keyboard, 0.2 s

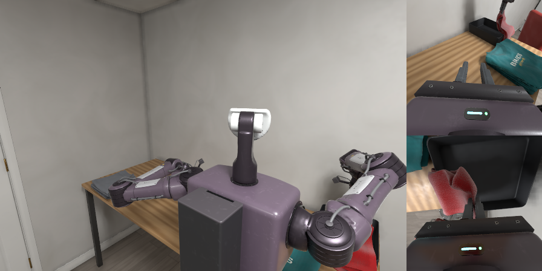R 687 586 852, 3 100 3, 63 -4 77, 5. L 82 536 1036, 91 42 2, 2 0 -100, 29. Base. Camera 779, 0 24 97, 100 0 0

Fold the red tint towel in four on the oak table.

R> d3 f13 w5 x1
